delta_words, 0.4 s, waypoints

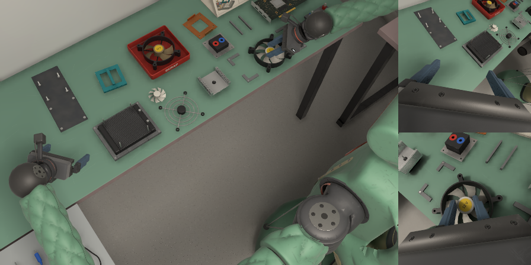R 292 1295 1020, -63 77 9, 15 0 99, 38. L -356 1169 535, 18 71 68, 97 0 -26, 110. Base. Camera 2127, 2 89 46, 100 -2 0

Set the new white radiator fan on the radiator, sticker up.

R up 32 tipaway 0 close 38 L right 0 tipaway 0 B500500500
